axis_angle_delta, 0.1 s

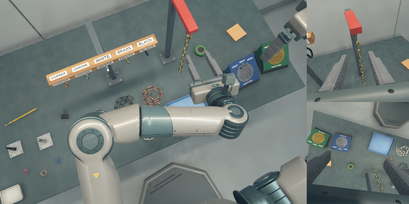R 405 -473 1357, 0 0 -100, 0 100 0, 128. L 531 -286 1256, 85 -27 -44, -30 -95 1, 50. Camera 313 2 1984, 22 -12 -97, -52 -86 -1

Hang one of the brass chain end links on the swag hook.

done
